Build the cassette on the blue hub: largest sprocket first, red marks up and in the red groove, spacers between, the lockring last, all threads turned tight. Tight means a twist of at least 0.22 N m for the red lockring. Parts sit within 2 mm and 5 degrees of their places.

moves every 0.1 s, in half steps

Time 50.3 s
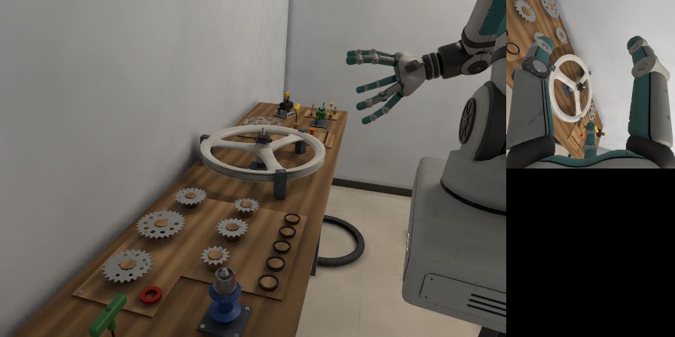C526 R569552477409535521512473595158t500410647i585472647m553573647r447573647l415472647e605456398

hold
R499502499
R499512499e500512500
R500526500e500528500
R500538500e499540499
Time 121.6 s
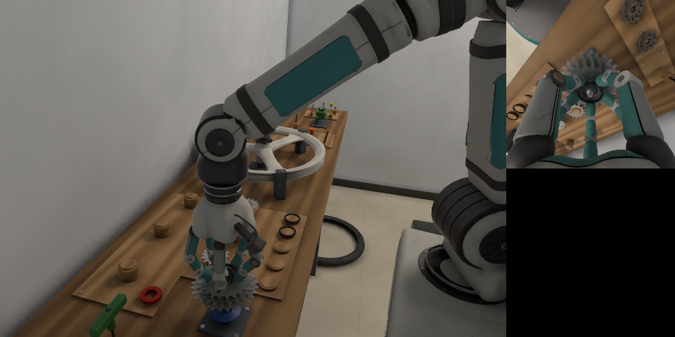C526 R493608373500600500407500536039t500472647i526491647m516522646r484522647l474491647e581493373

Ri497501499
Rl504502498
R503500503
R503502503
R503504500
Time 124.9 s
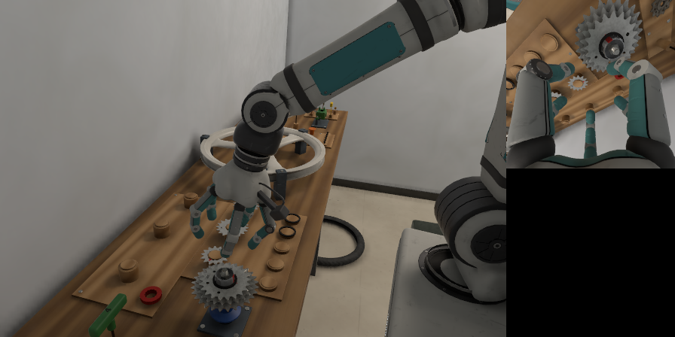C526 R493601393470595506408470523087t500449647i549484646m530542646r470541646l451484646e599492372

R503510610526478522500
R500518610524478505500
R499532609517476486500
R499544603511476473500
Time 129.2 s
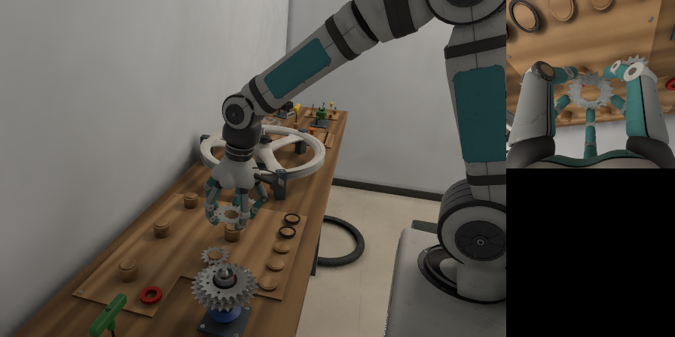C526 R493613426485599507402486489074t500455647i543486646m526536646r474536646l457486647e578494383

R507440411507518545500
R505452401499520540500
R505464395491520525500
R504476391483518511500
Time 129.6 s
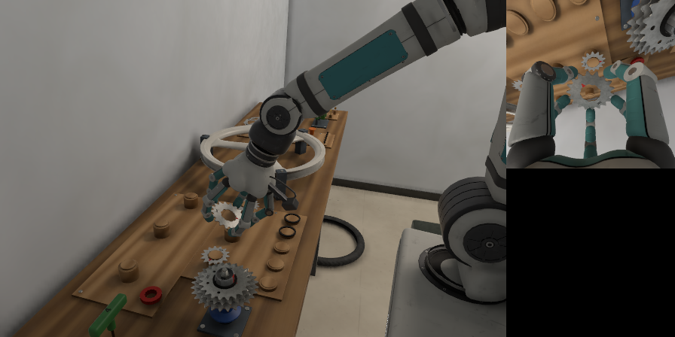C526 R493602405460591513408460502074t500455647i543486646m526536646r474536646l457486647e601492372

R501486388478518494500
R500494392475518477500
R495500402478518460500
R494510418483518453500
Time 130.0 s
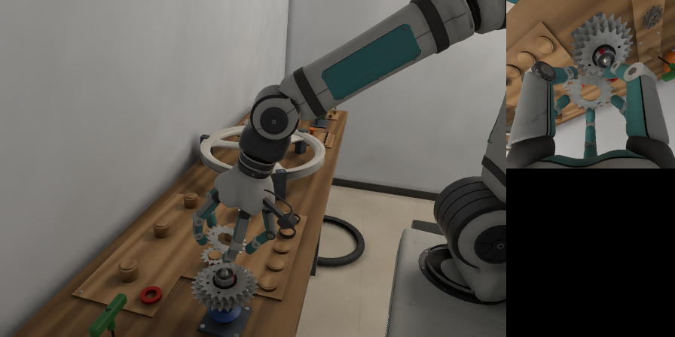C526 R494600382474597504406474520073t500455647i543486646m526536646r474536646l457486647e599492373

R494526439490514454500
R498534460494508464500
R500532483498504480500
R502522496
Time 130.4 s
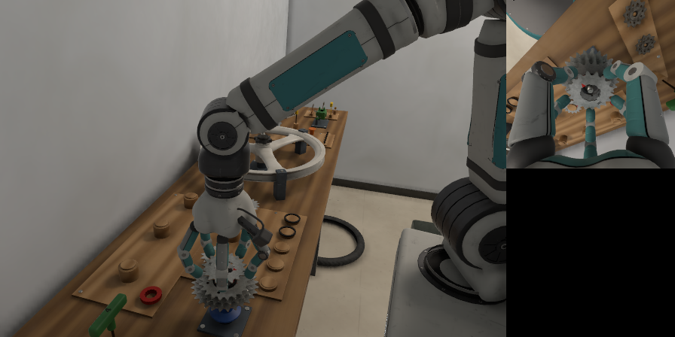C526 R493606373499600501404499528074t500455647i543486646m526536646r474536646l457486647e582493373

R503512500499500499500
hold
Ri498499500m499498500r501498500l502501499
hold
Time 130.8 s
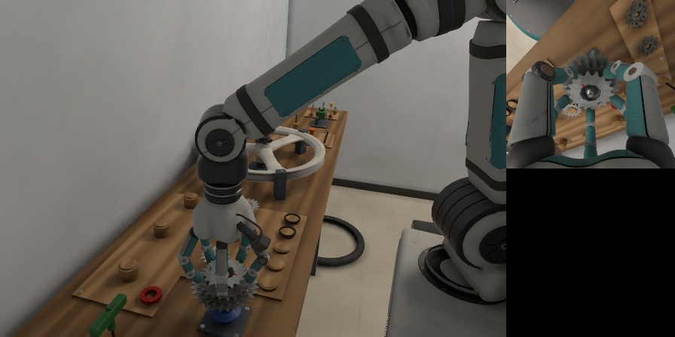C526 R493608373500600500404500528074t500455647i542486646m526536646r474536646l457486646e581493373

hold
hold
hold
R503500500
R503502500i498501500
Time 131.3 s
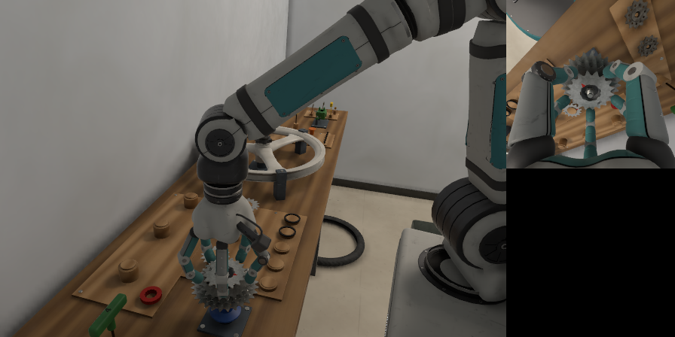C526 R493608372500600500404500528074t500455647i543485646m526536646r474536646l457486646e581493373

R504502502
R503500503500498500500
R501500501500500500500
R499500501
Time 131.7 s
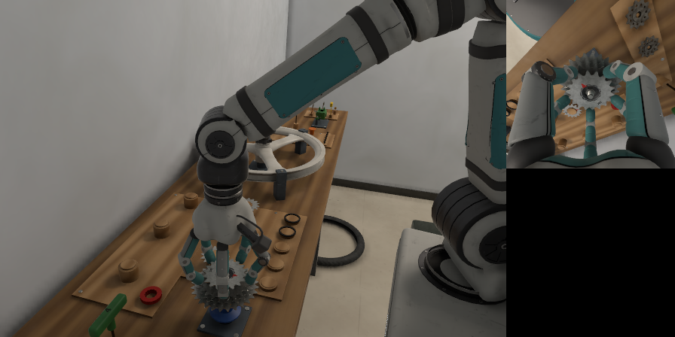C526 R493609373500600500404500528073t500455647i543485647m526536646r474536646l458486646e580493373

R500500500
R504498499
R504498502
R501498504
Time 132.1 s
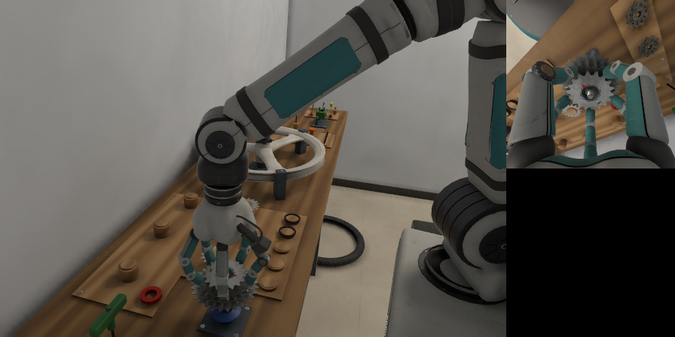C526 R493609373500600500404500528074t500455647i542486647m526536646r473536647l457486646e580493373

R501500501
R501498499500498500500
hold
R503500500500500500500
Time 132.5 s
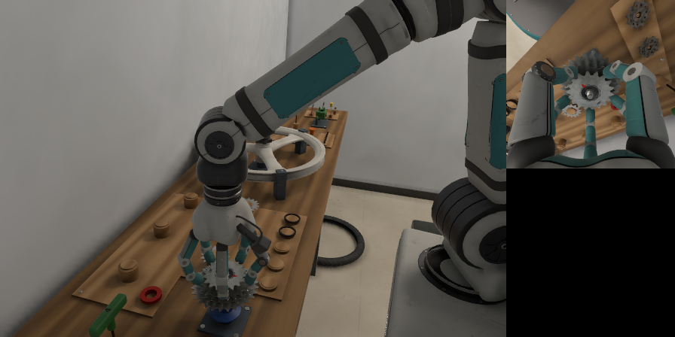C526 R493609372500600500404500527073t500455647i542486647m526536646r473536646l457486646e580493373

R504500502
hold
Ri498502499l502500500
hold
Rm499499500r501498500
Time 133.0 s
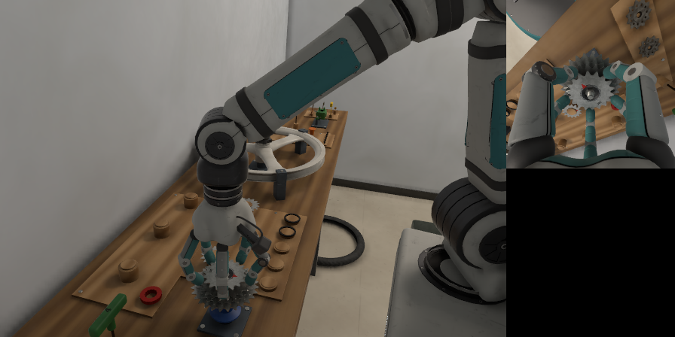C526 R493609373500600500404500528074t500455647i542486646m526536646r473536647l457486646e580493373

R501502501t500501500i499500500m500499500r500499500l501500500
R501504501t500499500i500499500m501500500r500501500l499500500
R501506501i501499500m501500500
R501506501t500499500i501499500m501501500r499501500l499500500
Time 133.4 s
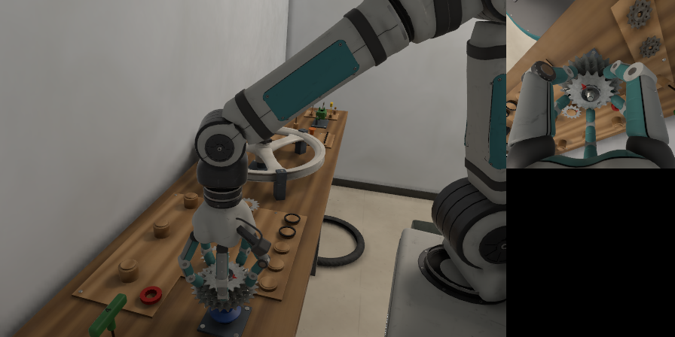C526 R493610373500600500404500528075t500454647i543486646m527537646r473537647l456486646e579493373

Rt500498500i502499500r499501500l498500500
Rt500496500i503499500m502503500r498503500l497499500
R503496500t500497500i503499500
R503492500t500498500i503499500
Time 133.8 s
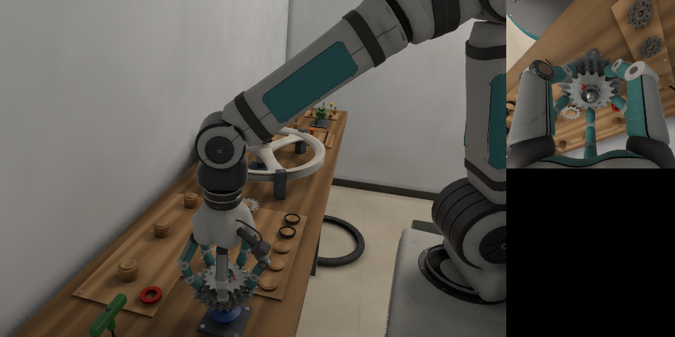C526 R493611373500600500404500528081t500451647i545485646m528539646r472539647l454485646e579493373

R503486500i502500500
R501482501
R501482501
R503486503
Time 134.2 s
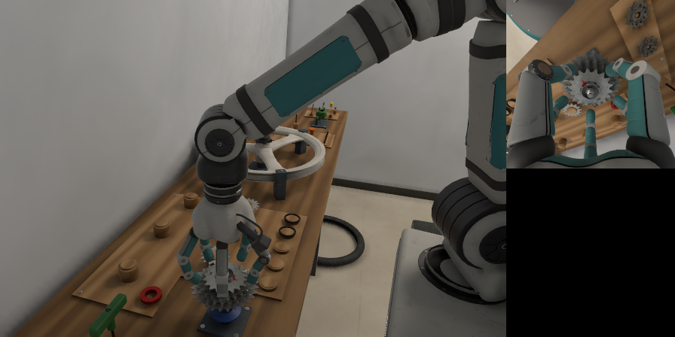C526 R493608373500600500404500528082t500451647i547485646m529539646r471540647l454485646e581493373

hold
R501496501
hold
hold
R504486504t500502500i499500500m499499500r501498500l501500500
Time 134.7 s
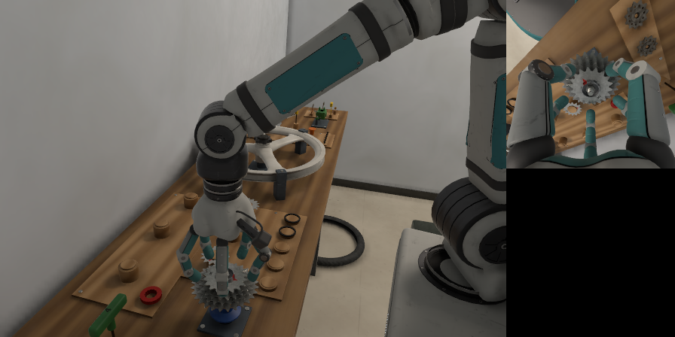C526 R493607373500600500404500528082t500451647i547485646m529539646r471540647l454485646e581493373

R510472513500500503500t500505500i495502500m497496500r503496500l504501500
R520468536500500506500t500509500i492503500m495493500r505493500l508502500
R534474559501500513500t500511500i490503500m493491500r506491500l510503500
R545484579502502520500t500510500i489503500m493491500r506491500l511503500
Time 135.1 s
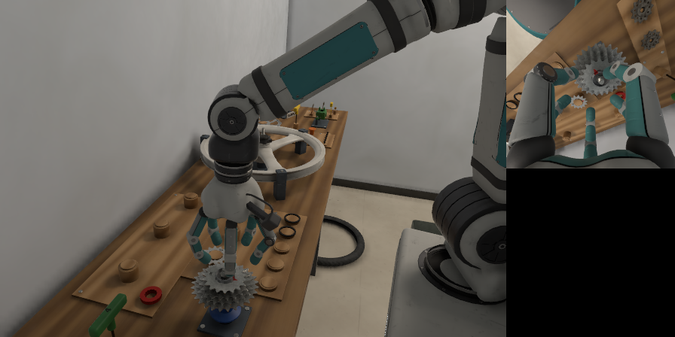C526 R497602380496600500404496527067t500459647i540487646m525533647r476534647l460487646e590492373

R550492590505502526500t500503499i496501499m498497499r503496499l503501499
R553500596509504524500t500501500i499500500m499500500r501499500l499500500
R554504598512504522500t500502500i499501500m499499500r502498500l501501500
R553508599514504514500t500501500m499499500r501499500l501501500
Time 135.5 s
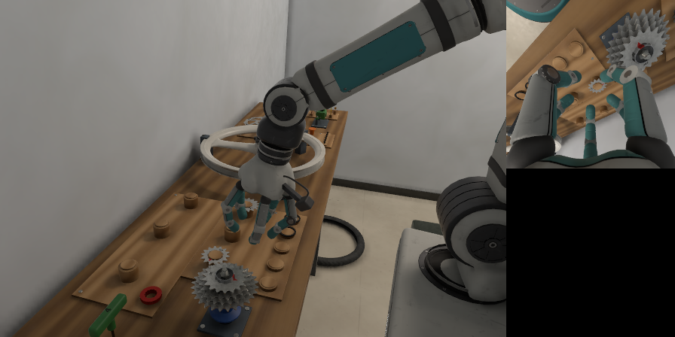C526 R507601399478597505407478529057t500464647i536488646m521530646r479529647l464488646e607492370

R551514600514506509500t500502499i497501499m498497499r502497499l504501499
R548524597514506506500t500501500i498500500m499499500r501499500l501500500
R547536593513506502500i499500500
R546548589504506490500t500501500i498501500m499498500r501498500l501500500
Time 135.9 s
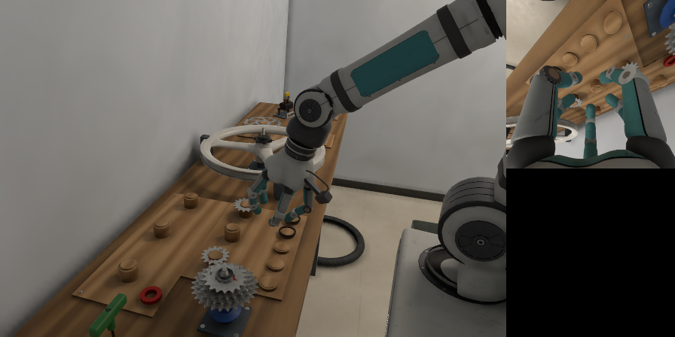C526 R517606420473595515409470530053t500466646i533489646m520528646r480527646l466489646e608493366

R540556583495506480500i500500501m500500501r500500501l500500501
R532560574488504473500r500499500l499500500
R525562561482504470500t500502499i498501499m499498499r502498499l502501499
R517558544481504474500t500500501i499500500m500499500r500501500l502501501
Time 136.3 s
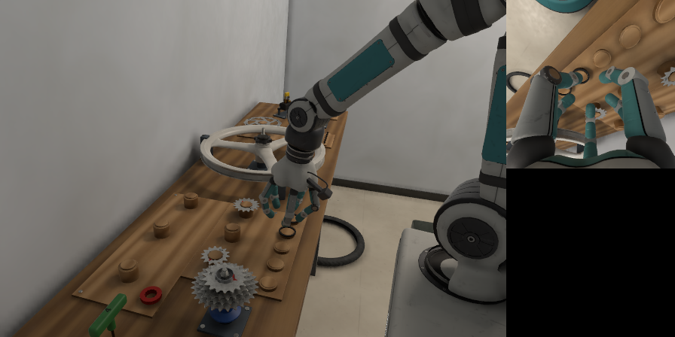C526 R525618435491599507407489535051t500467646i533489647m520528647r481526646l466489646e590492378

R512550530485502481500l502500501
R508536517493500490500t500499501m501501501
R506526506499500496500m500501500
R503514500
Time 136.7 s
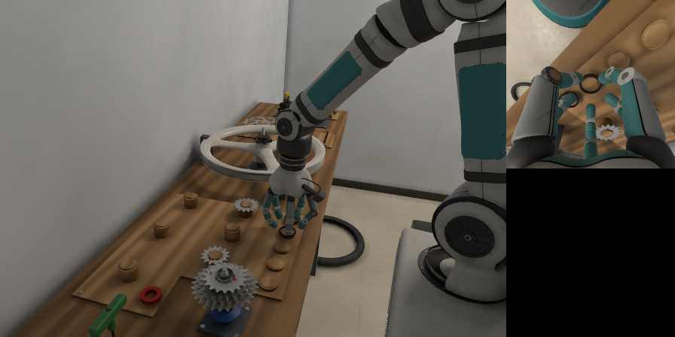C526 R527627439500600500407500536052t500466647i532489647m520527647r481527647l468489647e581494388

hold
R501500501
hold
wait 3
R501510499
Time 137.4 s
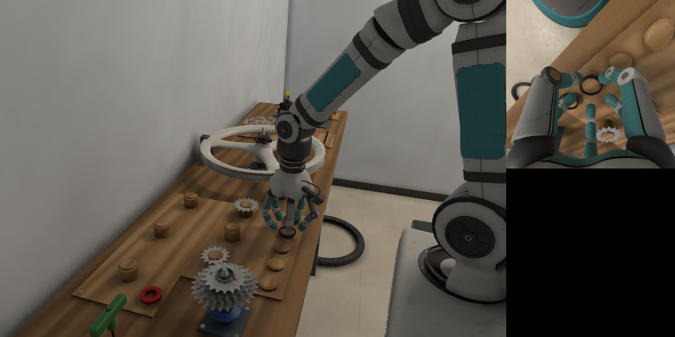C526 R527628439500600500407500536052t500466647i532489647m520528647r480528647l468489647e580494388

R501522499
R500526500
R500520500
hold
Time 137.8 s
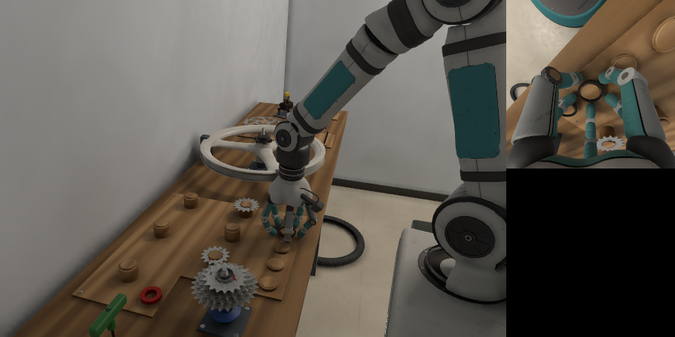C526 R527633439500600500407500536052t500466647i532489647m520528647r480528647l468489647e577496391

hold
hold
Rt500504500i496501500m498497500r502497500l504502500
Rt500506500i495502500m497496500r503496500l505502500
Ri495502500r503495500l505502500
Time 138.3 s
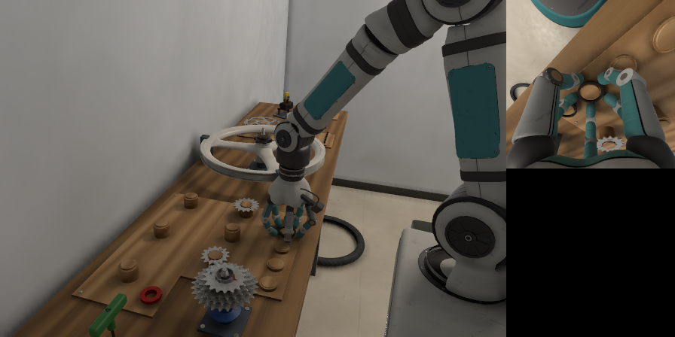C526 R527633439500600500407500536047t500469647i530490647m518526647r482526647l471490647e577496391

Rt500502499i498501499m499499499r501498499l502501499
Rt500504498i495502498m497495498r503495498l506502498
Ri495502498
hold
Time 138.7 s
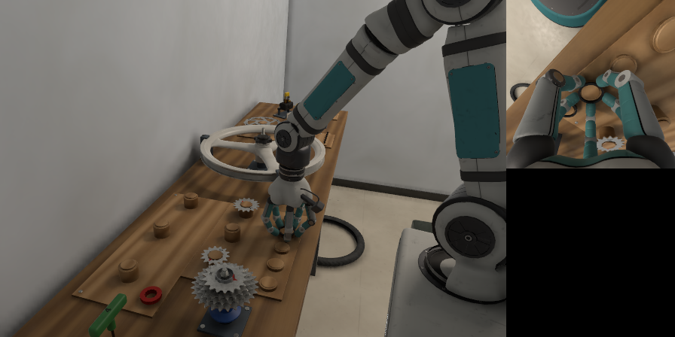C526 R527633439500600500407500536040t500473646i526492646m517523646r484523646l474491646e577496391

Ri496501499
Rm498497499
hold
R501492499
R501482499
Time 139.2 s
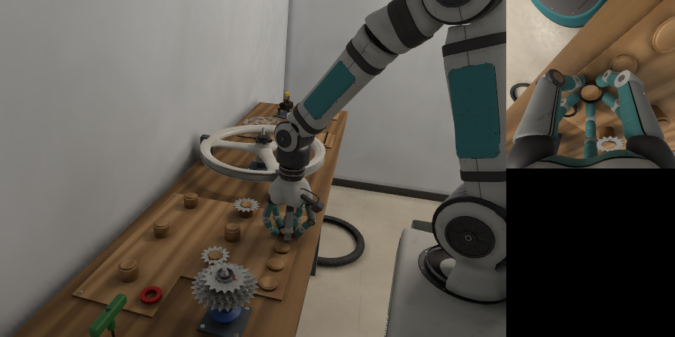C526 R527632439500600500407500536040t500473646i526491646m517523646r484523646l474491646e578495391

R499466493
R493450484503500503500
R487438469507500510500
R480430453511500517500
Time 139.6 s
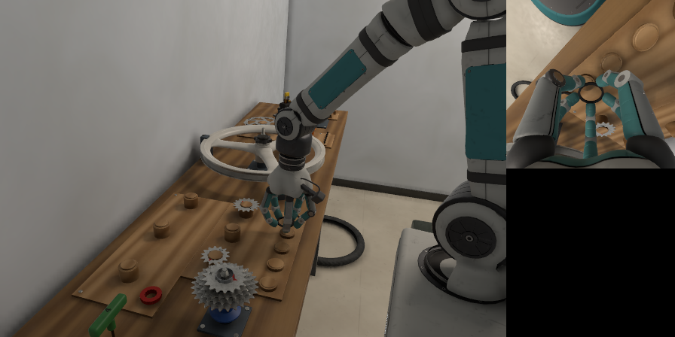C526 R525623435497600503407496536040t500473646i526491646m517523646r484523646l474491646e585493383

R475428439515500524500
R471432429516500529500
R467442421511500526500
R461452418502498520500
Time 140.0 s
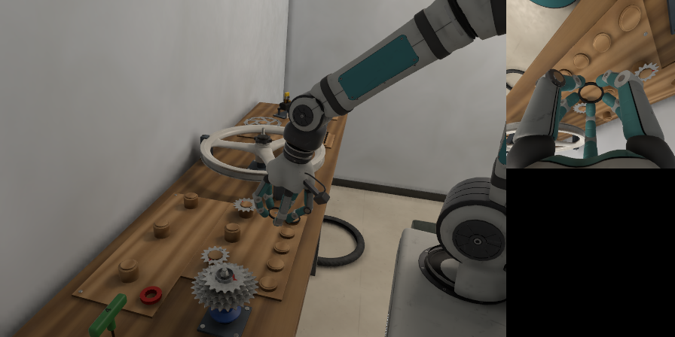C526 R518609421479597514410475535040t500473646i526491646m517523646r484523646l474491646e604492369

R457460417495498513500
R454468414491498505500
R454476411490498501500
R453484410489498500500
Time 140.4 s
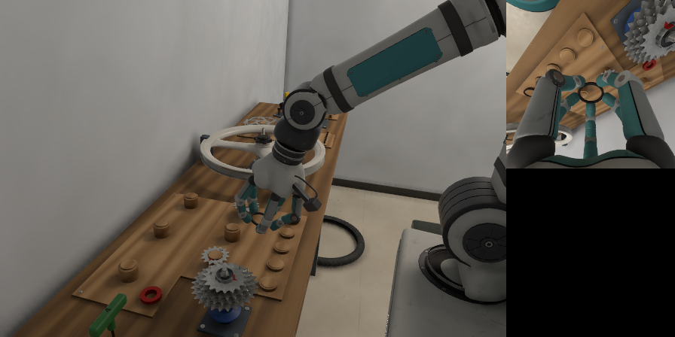C526 R508602402473596510411471535040t500473646i526491646m517523646r484523646l474491646e610493369

R453488410489498497500
R453492410489500491500
R454498417489500483500
R457508425491498473500
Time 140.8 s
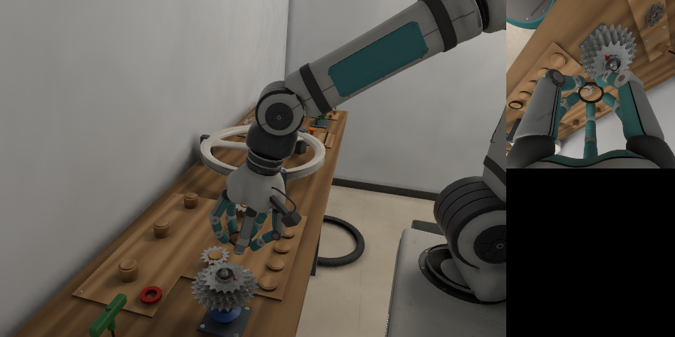C526 R499600383479598503409479536040t500473646i526491646m517523646r484523646l474491646e602492373

R466518441492498469500
R476528460495500472500m497498499
R486530477498500480500
R495528489
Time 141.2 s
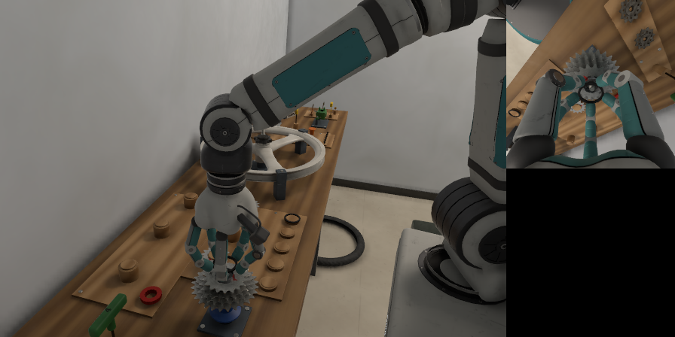C526 R493605373499600500407499536040t500473646i526491646m516523646r484523646l474491646e583493373

R500518497
hold
R501500501
R501500501
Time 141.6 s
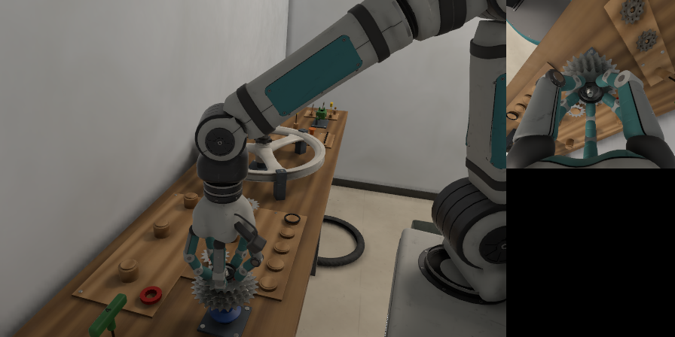C526 R493608373500600500407500536040t500473646i526491646m516523646r484523646l474491646e581493373

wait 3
R503498500
hold
hold
Rt500502500m498496499
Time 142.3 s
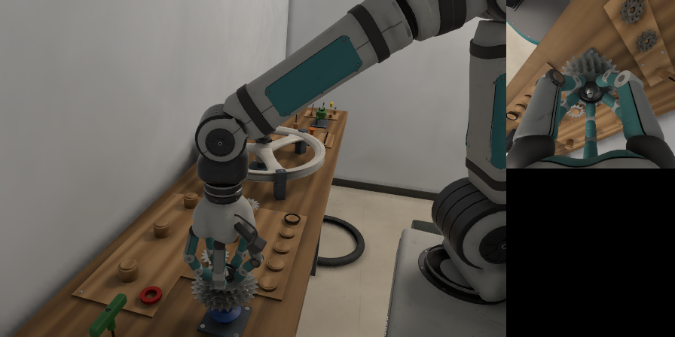C526 R493608372500600500407500536040t500473646i526491646m516523646r484523646l474491646e581493373

hold
R504502502
hold
R504504502
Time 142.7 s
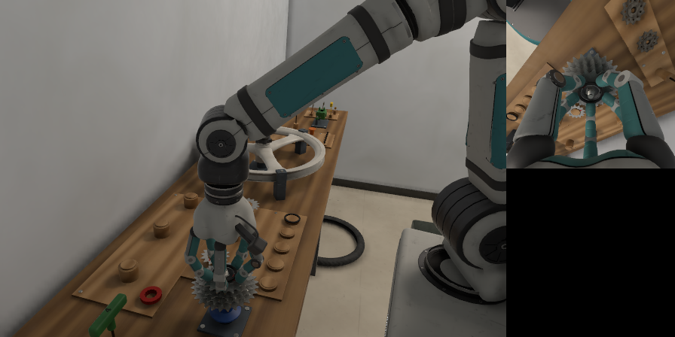C526 R494609372500600500407500536040t500472647i526491646m516523646r484523646l474491646e581493373

hold
R501502501
hold
R503502500
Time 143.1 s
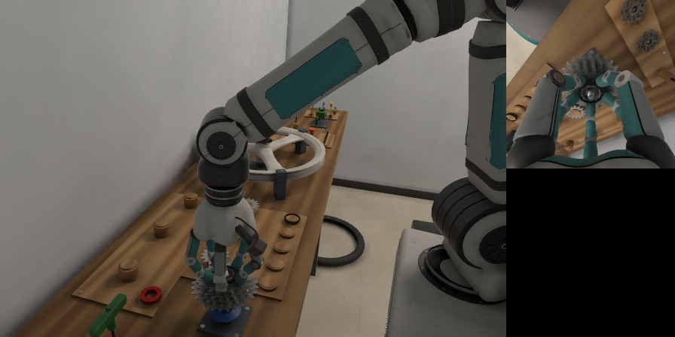C526 R494609373500600500407500536040t500472647i526491646m516523646r484523646l474491646e581493373

hold
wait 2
Rt500501499i498501499m499498499r501498499l502501499
R501498501t500499500i500500501m500499500r500499500l501500500
Ri501500500m500501500r500501500l499500500
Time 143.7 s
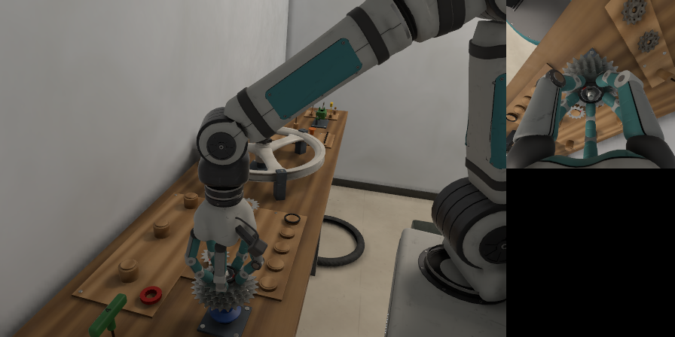C526 R494609373500600500407500536041t500472646i527491647m517523646r483523646l473491647e581493373

Rt500499500m501501500r499501500
Rt500499500i501500500m501501500l499500500
Rt500499500i502499500m501501500r499501500l498499500
Rt500495500i506498500m503504500r497504500l494498500
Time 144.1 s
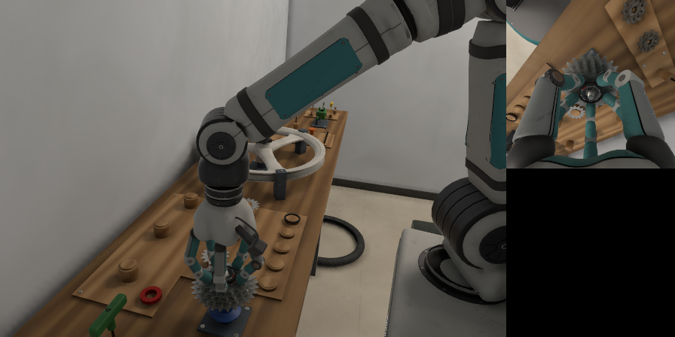C526 R494609372500600500407500536044t500471647i528491646m518524647r482524646l472491646e581493373

R501496501t500491500i510497500m505507500r495507500l491497500
R503486503t500489500i511496500m506509500r493509500l489497500
R503474509t500489500i511496500m507510500r493510500l489497500
R505462526500498503500t500490500i510497500m507509500r493509500l490497500
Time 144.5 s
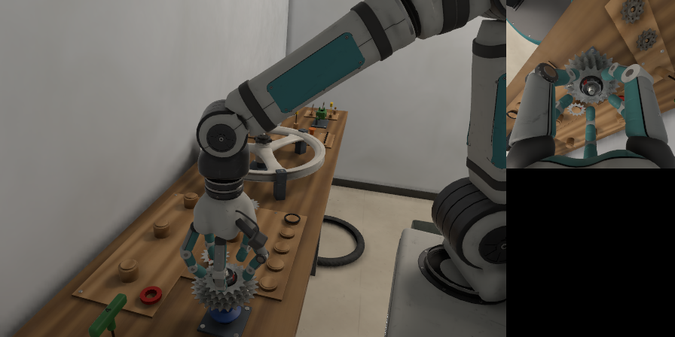C526 R494606374500600500407499536069t500458647i540487647m525534647r475534646l460487647e582493373

R507456545501492510500i506498500m504506500r496506500
R511464570504482518500r498503500
R512478588508470526500
R513490598516458532500
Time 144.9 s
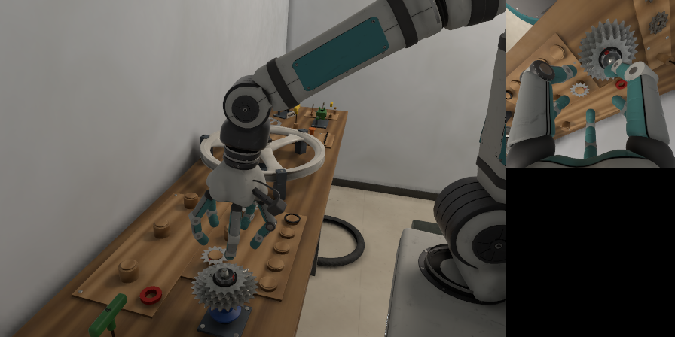C526 R495600389484599502403484520079t500453647i545485647m528538647r472538646l455486647e593492374

R513496601526448533500
R514498599533442529500
R512500599536442521500
R510504601538442508500
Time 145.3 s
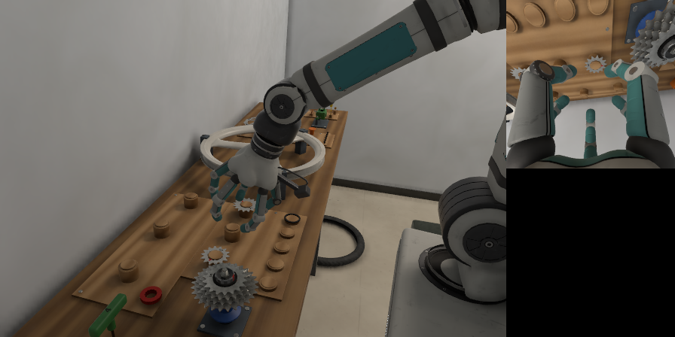C526 R497599410463592513409467474079t500453647i545485647m528539647r472538646l455486647e603492371

R509508602540442498500
R507512601537442490500
R509516599533444482500
R507522598528444474500
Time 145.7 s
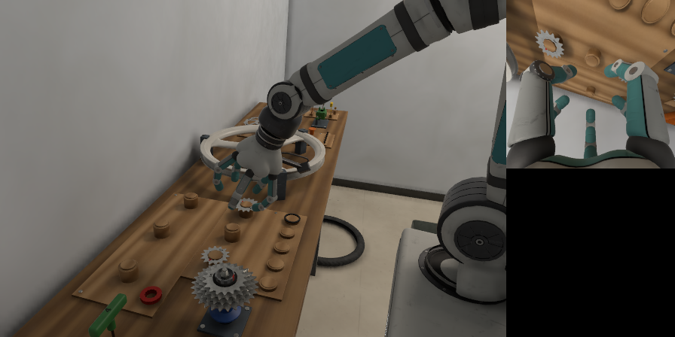C526 R498602432464591520427486433079t500453647i545485647m528539647r472538646l455486647e596492373

R507528598521442467500
R505536595509440461500
R503542591500440459500
R504548579491446462500
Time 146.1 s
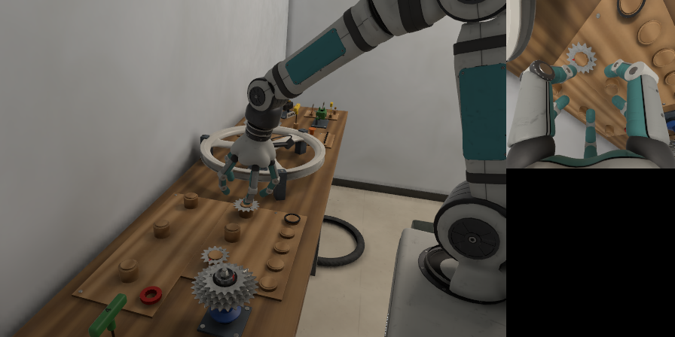C526 R500610451484598512462505407079t500453647i545485647m528539647r472538646l455486647e580494386

R503548567487454466500
R503544550487466474500
R503540533489478483500
R502532517495490491500
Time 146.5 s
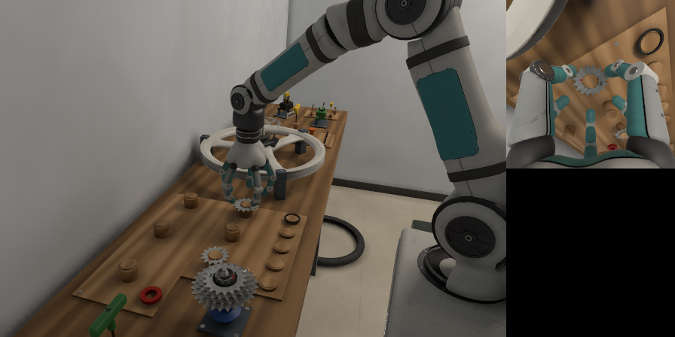C526 R500620460499600500485500401079t500453647i545485647m528539647r472538646l455486647e566502401

R503522509497498497500
R503512503
hold
hold
hold
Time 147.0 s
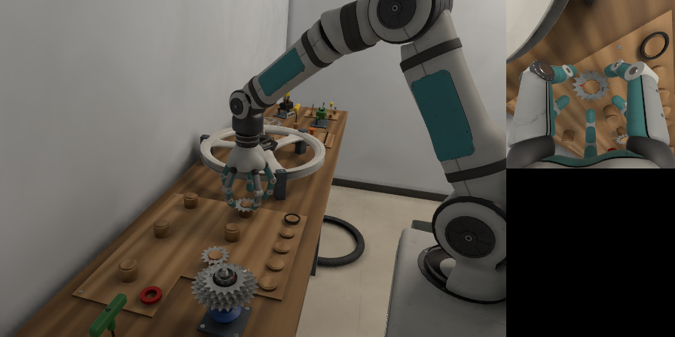C526 R501622461500600500484500401079t500453647i545485647m528539647r472538646l455486647e564504403

hold
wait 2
R500512497
R502524496
R502526496
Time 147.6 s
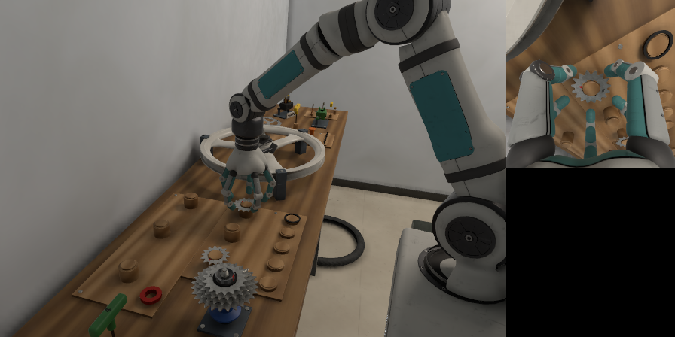C526 R500625460500600500484500401079t500453647i545485647m528539647r472538646l455486647e563504404

R501518499
hold
R503502500
hold
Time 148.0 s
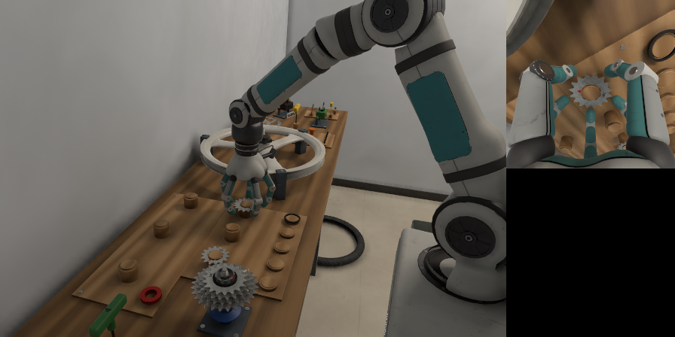C526 R500628460500600500484500401079t500453647i545485647m528539647r472538646l455486647e562505405

hold
Rt500502500i498501500m499498500r501499500l502500500
Rt500505500i495502500m497496500r503496500l505501500
hold
Rt500505500i495502500m497496500r503496500l505502500
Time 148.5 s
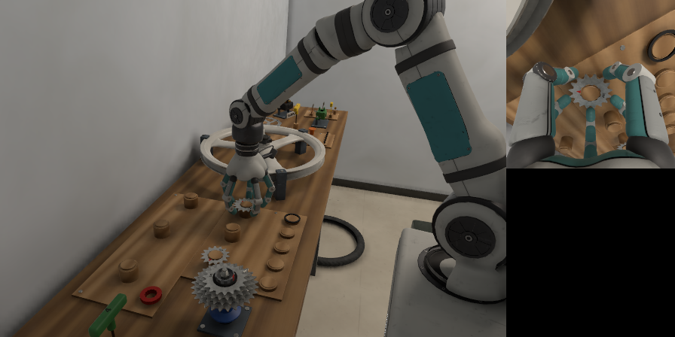C526 R501628460500600500484500401070t500457647i541487647m525535647r475535646l459487647e562505405

Rt500504500i496501500m498496500r503496500l504502500
Ri497501499m498497499l503501499
Ri497501499l503501499
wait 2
R501496499
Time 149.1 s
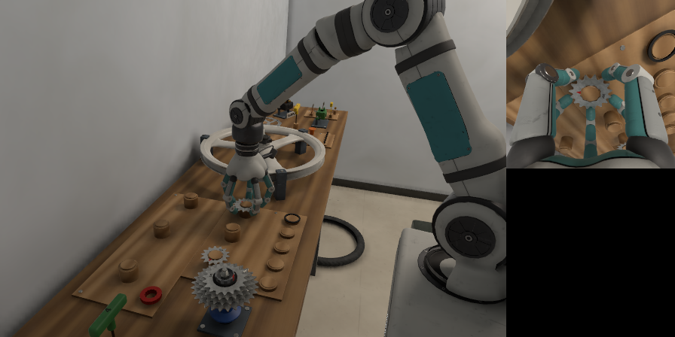C526 R501628460500600500484500401066t500459647i539487646m524533646r476533647l461487646e562505405

R501494499
R500484497
R500472494
R501454480503502503500
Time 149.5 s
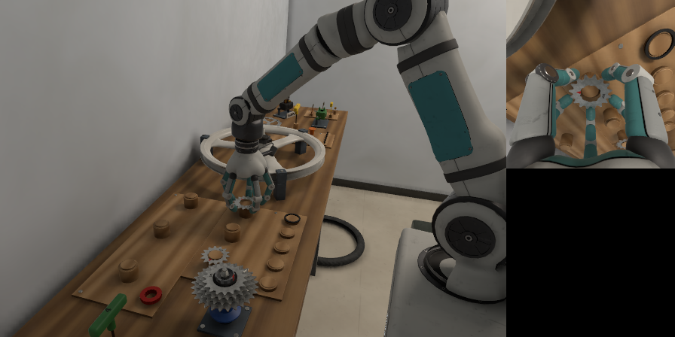C526 R500625460500600500484500401066t500459647i539487646m524533646r476533647l461487646e563504403

R499444467504508504500t500502499m499499500r501498499l502500500
R500442453508518512500
R500448445511528517500
R499454438511540526500
